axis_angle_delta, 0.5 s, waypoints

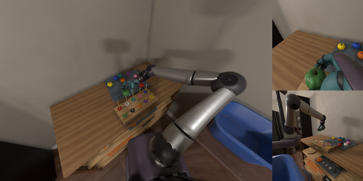R 439 153 241, -48 43 -76, 75 66 -10, 48, tips 15 15 124, 24 79 125, 6 78 125, -10 43 56, -22 42 51. Base. Head -8 50. Camera 18 142 759, 63 -9 -77, -14 -99 0

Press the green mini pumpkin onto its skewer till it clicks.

position: -7.8 2.7 -7.8; rotation: 0.58 -0.52 0.63 15.4; gripper: 3.3; thumb: 0.0 1.8 -0.3; index: -0.1 -0.9 -0.1; middle: 0.0 -0.8 -0.2; ring: 0.0 0.0 0.0; little: 0.1 -0.1 0.1
